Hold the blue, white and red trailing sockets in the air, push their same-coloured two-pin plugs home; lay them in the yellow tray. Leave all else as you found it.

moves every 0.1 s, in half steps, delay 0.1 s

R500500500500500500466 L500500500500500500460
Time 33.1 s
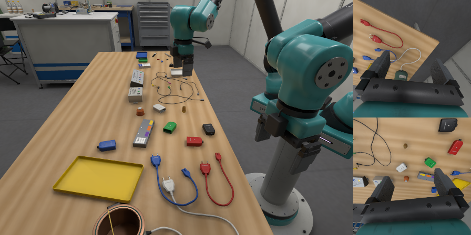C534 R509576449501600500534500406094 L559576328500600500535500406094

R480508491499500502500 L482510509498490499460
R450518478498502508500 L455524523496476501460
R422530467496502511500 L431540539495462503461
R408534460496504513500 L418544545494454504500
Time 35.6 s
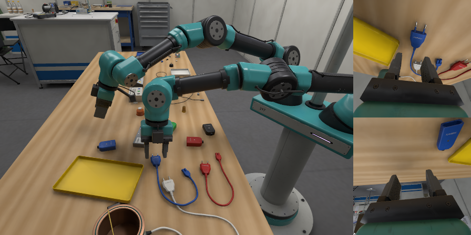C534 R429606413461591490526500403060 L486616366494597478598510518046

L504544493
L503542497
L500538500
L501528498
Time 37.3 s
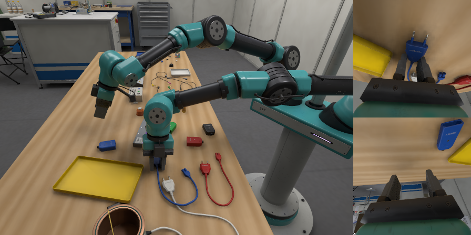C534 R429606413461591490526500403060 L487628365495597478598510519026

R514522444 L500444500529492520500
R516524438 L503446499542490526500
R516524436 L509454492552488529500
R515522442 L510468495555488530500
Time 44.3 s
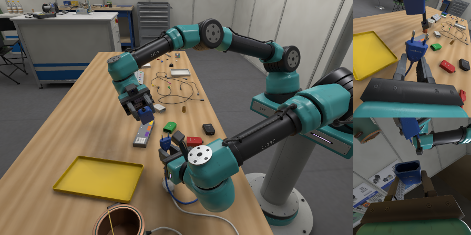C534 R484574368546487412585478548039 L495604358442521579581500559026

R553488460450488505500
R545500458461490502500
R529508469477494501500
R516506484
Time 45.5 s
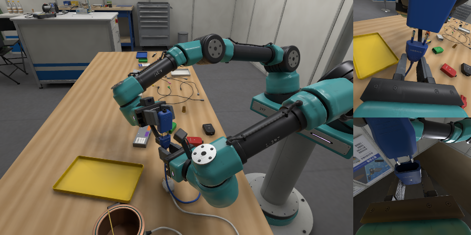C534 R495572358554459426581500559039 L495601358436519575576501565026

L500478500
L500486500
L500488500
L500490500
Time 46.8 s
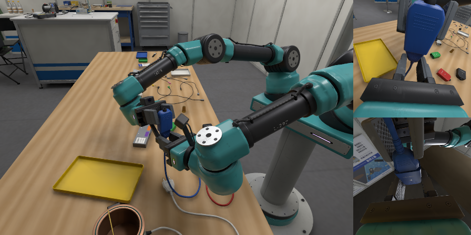C534 R495572358554459427581500559039 L495592358436519574575501566026

L500478500
L500480500
hold
L497484501501500503500
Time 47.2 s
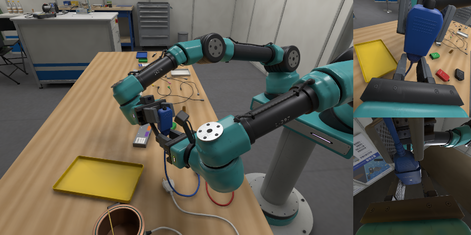C534 R495571358554458427581500559039 L495590358436519574575500566026

L497490501
L499498502
L500508500
L500512500
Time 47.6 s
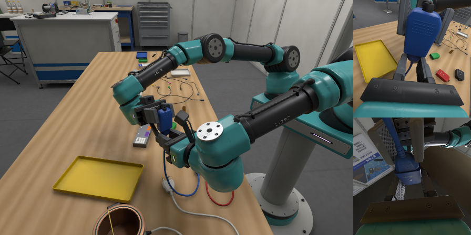C534 R495571358554458427581500559039 L495590358435519574575501566026

L500514500
hold
hold
hold
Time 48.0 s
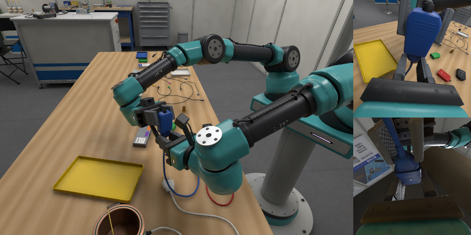C534 R495573358554459426581500559039 L495592358435518574576501566026

L500500500
hold
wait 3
R500500500500500500515
hold
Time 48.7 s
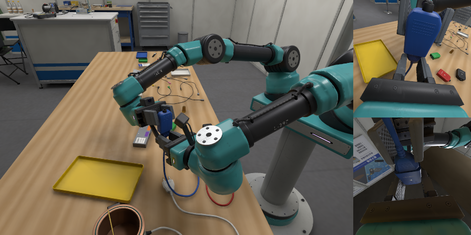C534 R495572358554459426581500559039 L495591358435518574575501566026

hold
hold
R500500500502500501500
R501504498512500508500
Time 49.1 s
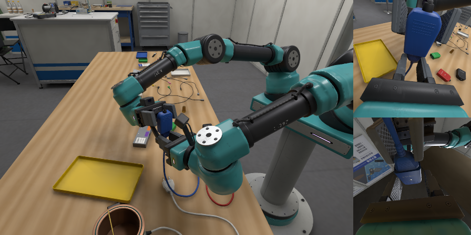C534 R495572358554460426581500559054 L495592358435518574575501566026

R504508495524500518500
R504510493537500529500
R504514493548500534500
R503514497555500539500
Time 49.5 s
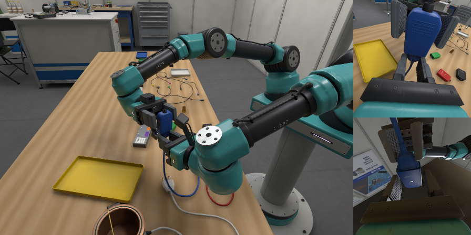C534 R496575357559491420581500559054 L495592358435518574575501566026

R499518502558500542500
R496514507557500544500
R493512508558500542500
R494506506558502542500
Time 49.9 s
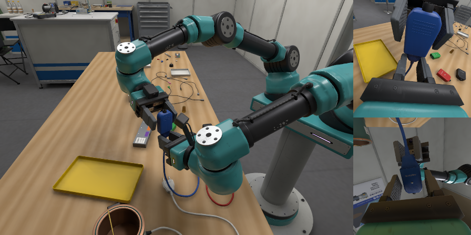C534 R495578359554543428580500560054 L495592358435518574575501566026

R494504504554502541500
R496500505547500536500
R499502504539500527500
R499500502524500516500
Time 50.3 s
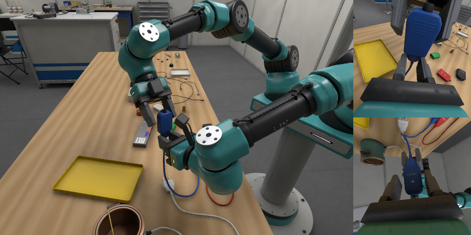C534 R494578360539575447580501560054 L495592358435518574575501566026

hold
hold
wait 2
R501500498500500500460
R501500498500500500460
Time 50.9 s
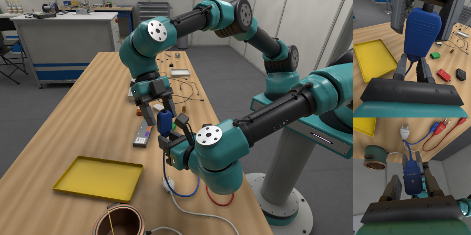C534 R494579360535581452580500560054 L495592358435518574575501566026

R500500500500500500460
R499500502500500500460
R500500500500500500490
R500500500500500500490
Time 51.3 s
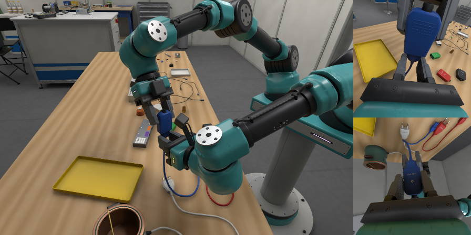C534 R494579360535581452580500560040 L495592358435519574575501566026

R500500500500500500490
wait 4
L500500500500500500520
hold
hold
hold
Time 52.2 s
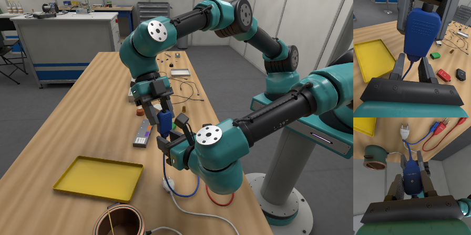C534 R494579360535581452580500560039 L495592358435519574575501566039

hold
hold
R489500503498498508500
R470502507494492519500
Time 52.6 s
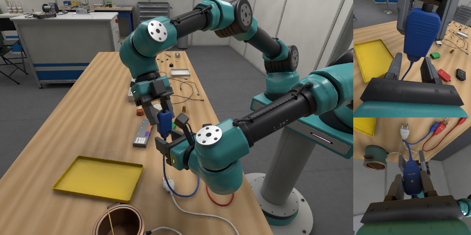C534 R494579360535581452580501560039 L495592358435518574575501566046

R449502515491484533500 L509498490496500499500
R431502520490480545500 L521496475492500498500
R419502524489476553500 L531494462485500495500
R414502525492474558500 L536498455476502490500
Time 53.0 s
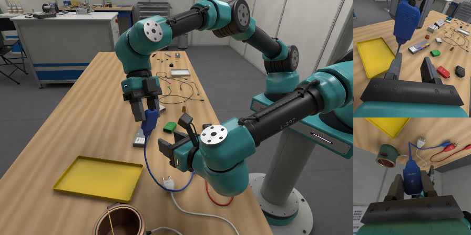C534 R481579363518584450568526568039 L498591355436522573575502566046

R409502527497472562500 L531506455469502486500
R409502527501472563500 L519518466463504484500
R414508520503474562500 L504528480459506483500
R416514513507474563500 L495532490458506480500
